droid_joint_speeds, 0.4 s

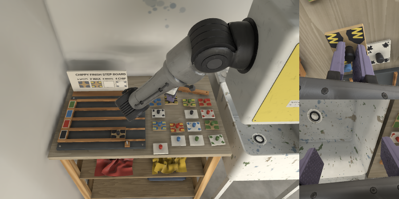R joints -18 23 -20 140 23 -109 22, 222 -185 1028, -2 14 -99, -24 96 14, 94. L joints 11 37 -43 98 35 -81 104, 381 256 891, 0 0 -100, -91 42 0, 16. Torso joints 581. Base. Camera -408 394 1743, 67 -2 -74, -2 -100 0

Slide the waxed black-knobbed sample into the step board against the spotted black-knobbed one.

[0.00, 0.00, 0.00, 0.00, 0.00, 0.00, 0.00, 0.00, -0.47, 0.48, 0.14, 0.34, 0.09, 0.31, 0.04, 1.00, 0.000, 0.000, 0.000, 0.000]
